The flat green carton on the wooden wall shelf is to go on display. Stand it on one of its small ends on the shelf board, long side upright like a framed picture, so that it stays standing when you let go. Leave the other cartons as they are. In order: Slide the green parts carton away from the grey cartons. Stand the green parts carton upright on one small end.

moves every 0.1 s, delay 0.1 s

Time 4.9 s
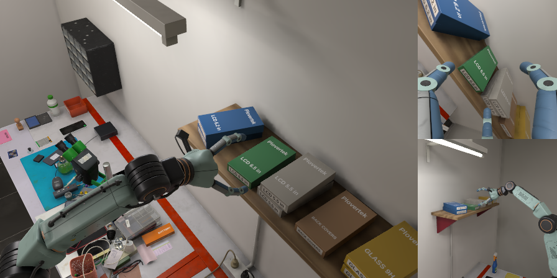C542 R518664415571542557571455446128t500428647i562536647m438536647e405685356

R501500501
R504499505
R507498510
R509499517500500499500
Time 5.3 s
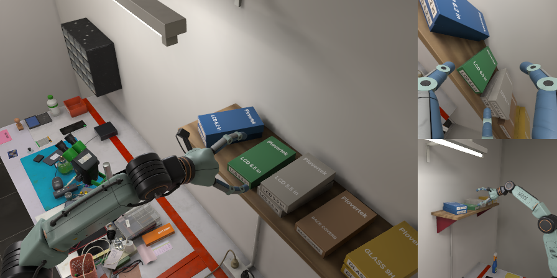C542 R519663416570542557571455446128t500428647i562536647m438536647e406686356

R510500521500501498500
R511502518
R512504513
R511507508
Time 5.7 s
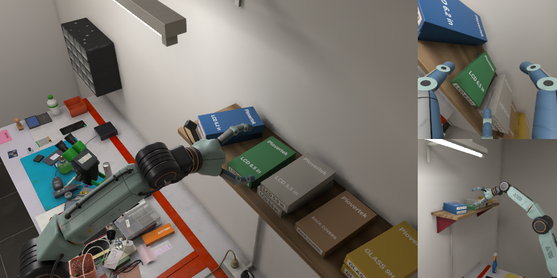C542 R524664424572541556570454445128t500428647i562536647m438536647e413689360

R507508505
R503506503
R501505501
hold
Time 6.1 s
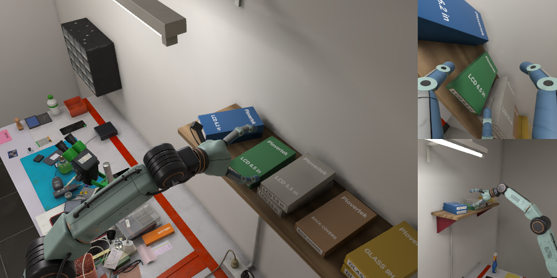C542 R527667426572541557570454445128t500428647i562536647m438536647e415690362

hold
hold
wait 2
R501501499
R501503499
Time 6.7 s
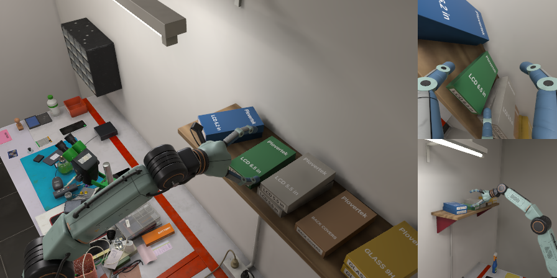C542 R527668426572541557570454445128t500428647i562536647m438536647e415690362

R500504500
R500504500
R500505500
R500505500
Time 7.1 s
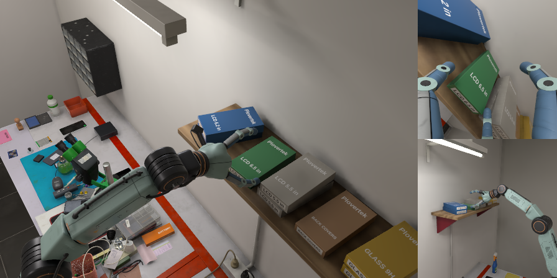C542 R527669426572541557569454445128t500428647i562536647m438536647e414689361

R500505500
hold
R500501500
hold
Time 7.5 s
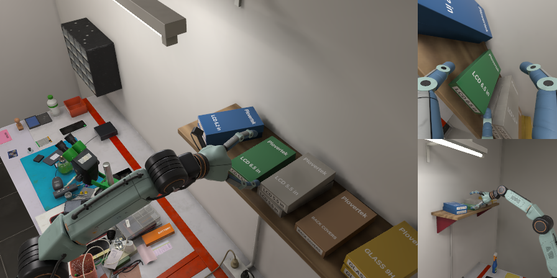C542 R527671426572541557570454445128t500428647i562536647m438536647e413689361

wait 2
R499500501
R498500502501500501500
R497500504
R496500505
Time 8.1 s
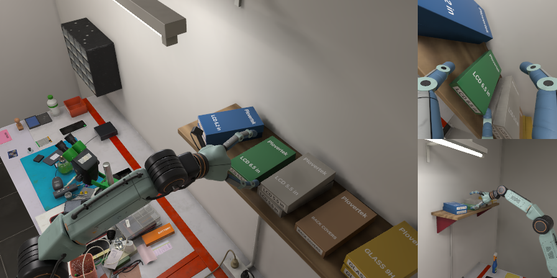C542 R527671427571541557570455445128t500428647i562536647m438536647e413688361

R497500504m501499500
R498500503
hold
hold
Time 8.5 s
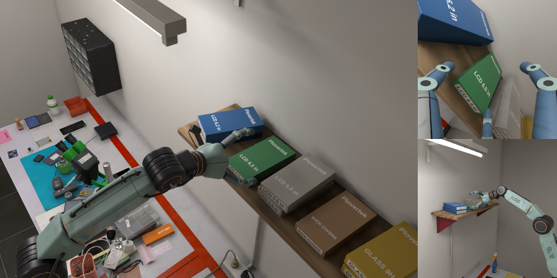C542 R526671428571541557570455445128t500428647i562536647m438536646e412688361

hold
R502500499500501500500
R504500499500503500500
R506500499500504500500
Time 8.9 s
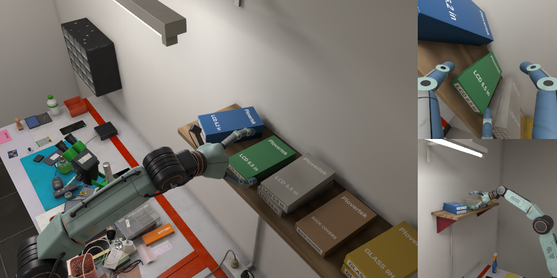C542 R526671428573541555569455443128t500428647i562536647m438536646e412688361

R506502498499505499500
R504505499
R502506500500501500500
R501505500
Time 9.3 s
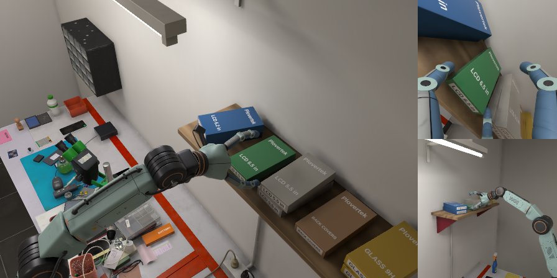C542 R528672427575541552566454441128t500428647i562536647m438536646e412689362

R501504500
R500502500
hold
hold
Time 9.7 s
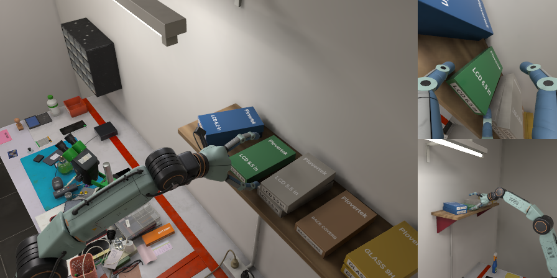C542 R528674427575541552566454441128t500428647i562536647m438536646e412688362

hold
Rt500507502m505497501
hold
Rt500507502m505497501
Rt500507501m505497501
Rt500507501m505497501
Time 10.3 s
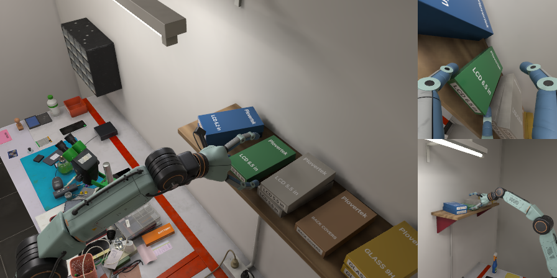C542 R528674427575541552566454441120t500435649i562536647m443533647e412688362

Rt500507501m505497501
Rt500507501m505497501
Rt500507501
R500500500t500507501
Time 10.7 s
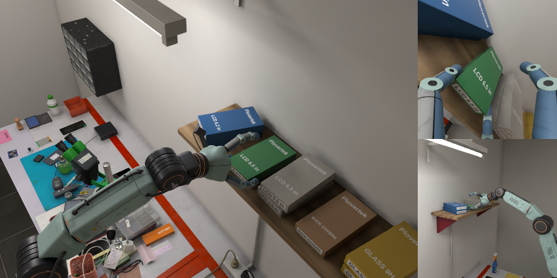C542 R528674427575541552566454441113t500441650i562536647m447532648e412688362

Rt500507501
Rt500507501
Rt500507500m504496500
Rt500507500
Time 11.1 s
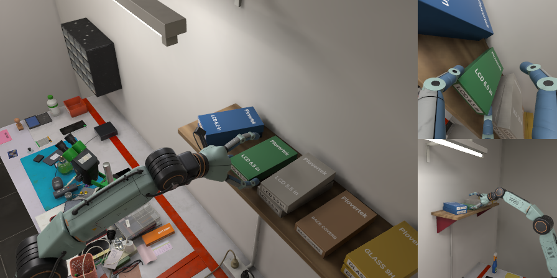C542 R528674427575541552566454441111t500444651i562536647m447533648e412688362

R497500498
R493500496
R486500493
R481499490
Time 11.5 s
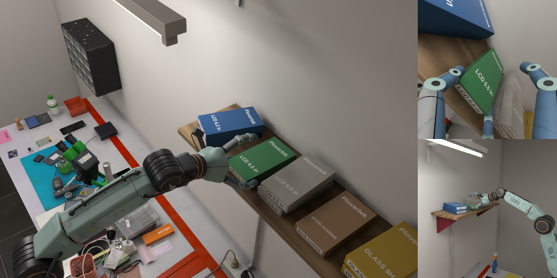C542 R526674426575541552566454441111t500445651i562536647m446534648e410687361

R477499487500501500500
R476500487
R477500488
R480500489500500501500
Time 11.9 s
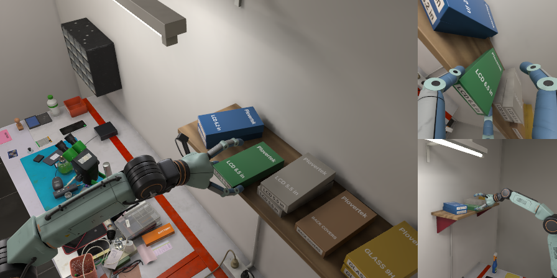C542 R517674421576540551565454440111t500445651i562536647m446534648e398684356

R485499492
R490499495
R496500498
hold
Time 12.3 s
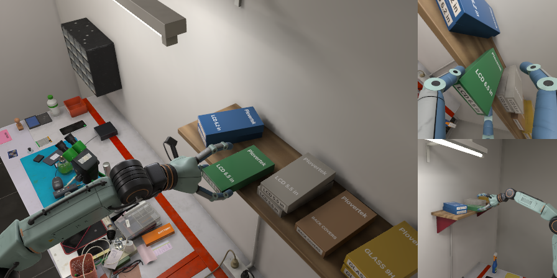C542 R511674418575541551566454440111t500445651i562536647m446534648e391682353

hold
hold
Rt500499500m497501500
Rm497502500
Rm497502500
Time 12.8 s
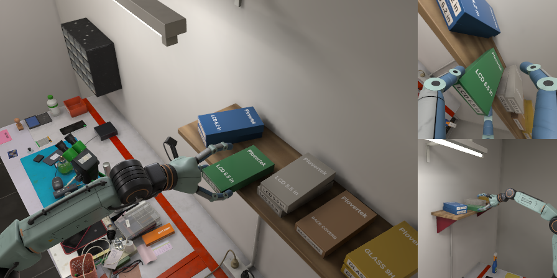C542 R511674418575541551566454440111t500445651i562536647m446534648e390682353

Rm497502500
hold
Rt500499500
hold
Rt500493499m499500500
Rt500493499m498499499
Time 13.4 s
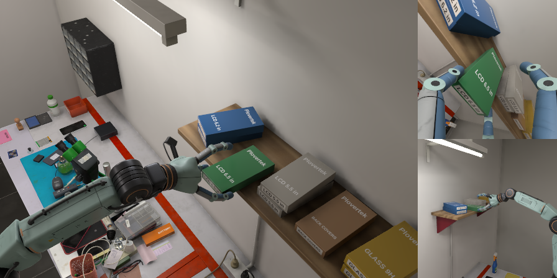C542 R511674418575541551566454440116t500443651i562536647m442537648e390682353

Rt500494499
Rt500495499m498499499
Rt500495499
Rt500496499
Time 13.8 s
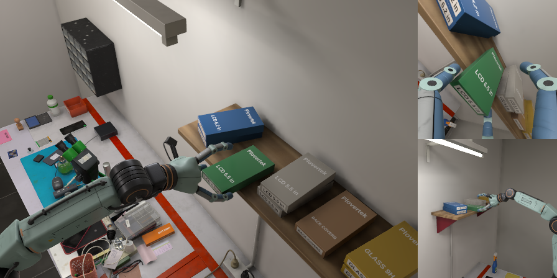C542 R511674418575541551566454440121t500436650i562536647m440536647e390682353

R505499502t500496499
R510498505500501500500t500497498
R517497509500501501500
R522496512t500498499
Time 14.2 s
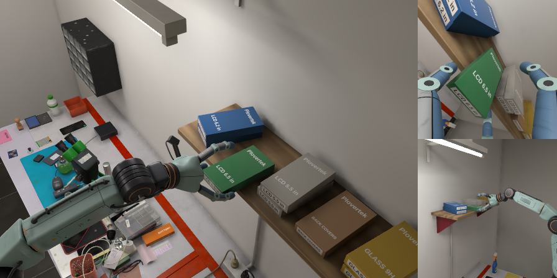C542 R513673419576541551565454440125t500431648i562536647m439535647e393683354

R526498515t500499499
R526499516500500500500
R525500516
R524502516
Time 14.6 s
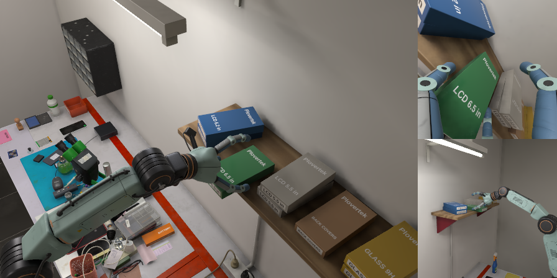C542 R523672425575542551566455440126t500430647i562536647m439535647e407686360

R521503514
R517503511
R512502507
R507502505
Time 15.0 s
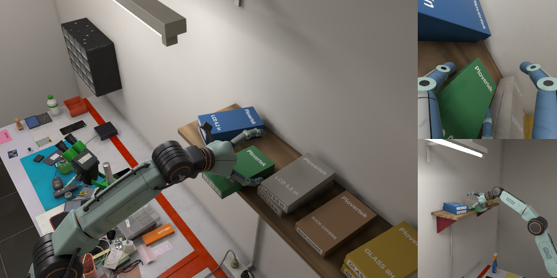C542 R533674432575542551566455440126t500429647i562536647m439535647e421693366

R503501502
hold
hold
hold
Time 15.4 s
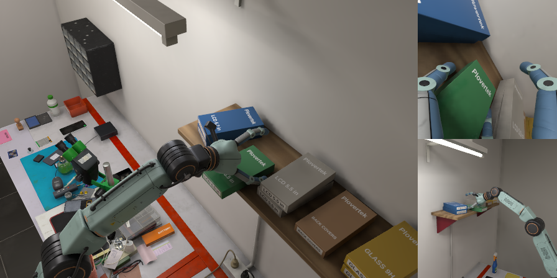C542 R535674432575542551566455439126t500429647i562536647m439535647e422694367

Rt500507502m505497501
hold
Rt500507501m505497501
Rt500507501m505497501
Rt500507501m505497501
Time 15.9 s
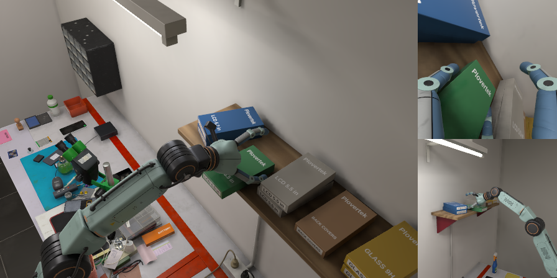C542 R535674432575542551566455439117t500437648i562536647m444533648e422694367

Rt500507501m505497501
Rt500507501m505497501
Rt500507501
Rt500507501
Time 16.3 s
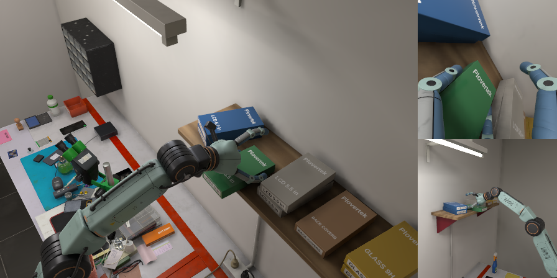C542 R535674432575542551566455439112t500442649i562536647m446532648e422694367

Rt500507501
Rt500507500
Rt500507500
hold
R501498500500500499500
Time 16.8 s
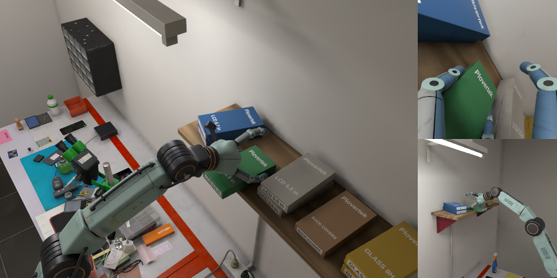C542 R535674432575542551566455439111t500445650i562536647m447534648e422694367

R501496501501500497500
R501493501503501495500
R501490500505502493500
R502487500506502491500
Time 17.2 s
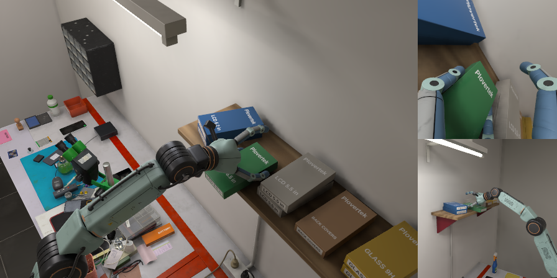C542 R535671433579534551561453437111t500445650i562536647m446534648e419692366

R502485501507503489500
R501484500508504487500
R500484500508505485500
R499484500508504484500
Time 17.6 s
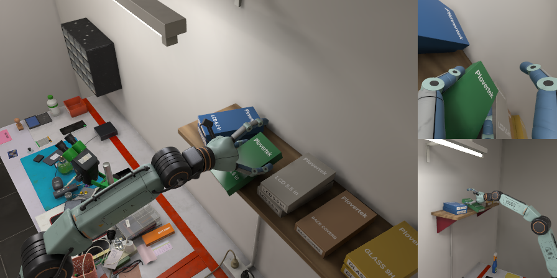C542 R536664433585516550550450429111t500446650i562536647m446534648e413689364

R498485500509502484500
R498486499509501484500
R497486499508500484500
R496488499508499484500
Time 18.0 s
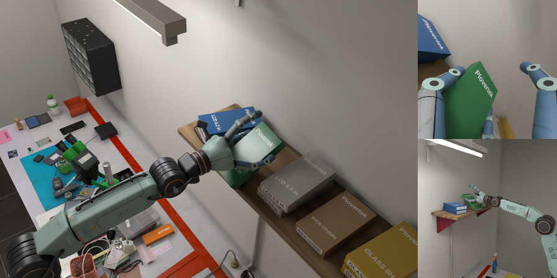C542 R535657433587488548536450421111t500445650i562536647m446534648e407687362

R495489498509499483500
R495491497509499484500
R495492497509499484500
R495493497509499484500
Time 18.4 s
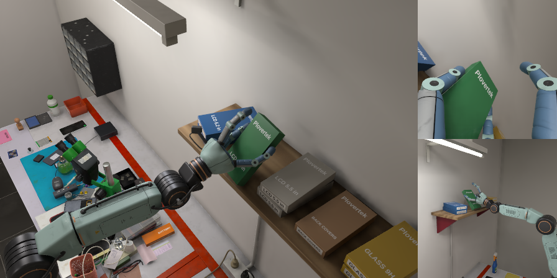C542 R532651431579458545524454415111t500445650i562536647m446534648e407687361

R494495497509499484500
R494496497509499484500
R495498497509498485500
R495499496508498486500
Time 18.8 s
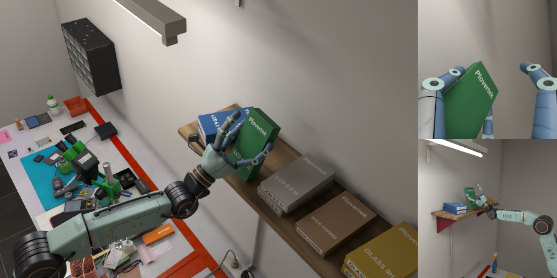C542 R530649430568438540517460410111t500446650i562536647m446534648e410688363

R495500496508499487500
R495500497507500489500
R497501499505500491500
R498501499503500494500
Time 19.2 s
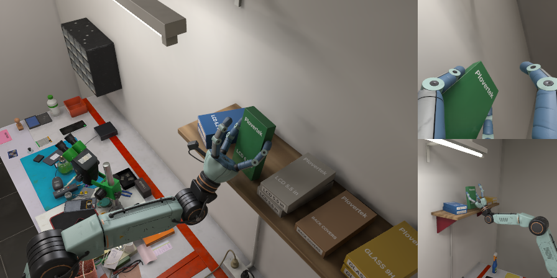C542 R527649429554423533512467406111t500446650i562536647m446534648e417691366

R499500499502500496500
R499499499
hold
hold
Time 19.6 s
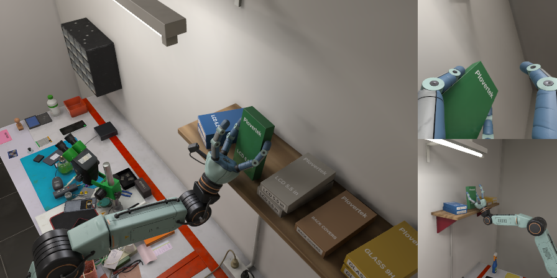C542 R527649428551420532511469406111t500446650i562536647m446534648e418692367

R499500500t500504500m503497501
R498501499500500499500
R497504498499500499500
R495506497498500499500t500503500m505496501
R494505496
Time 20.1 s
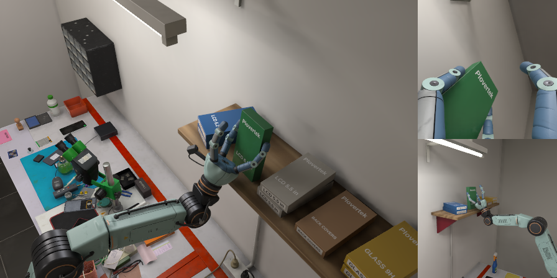C542 R526651428550420533510468406111t500446650i562536647m445534649e418692367

R494504496m504496500
R494505496
R495505496
R497504497
